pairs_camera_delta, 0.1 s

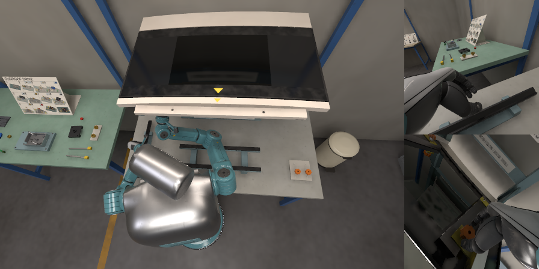R -173 -187 876, -8 -43 -90, 25 -88 40, 17, tips 14 23 124, 15 67 125, 6 45 62. L -424 57 1353, 10 -11 99, 99 4 -10, 23, tips 15 -28 124, 22 -66 125, 4 -65 126. Base. Camera 1336, -8 -43 -90

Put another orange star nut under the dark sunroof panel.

R: position x=-1 y=+0 z=-1 rotation rx=-0.8 ry=-4.1 rz=-8.5 grip=-15 thumb thumb_x=+2 thumb_y=+10 thumb_z=-1 index index_x=+2 index_y=-9 index_z=-2 middle middle_x=+0 middle_y=+0 middle_z=+0 | L: position x=+0 y=+0 z=+0 thumb thumb_x=+0 thumb_y=-1 thumb_z=+0 middle middle_x=+0 middle_y=+0 middle_z=+0 | base forward=+0 left=+0 turn_left=+0.0
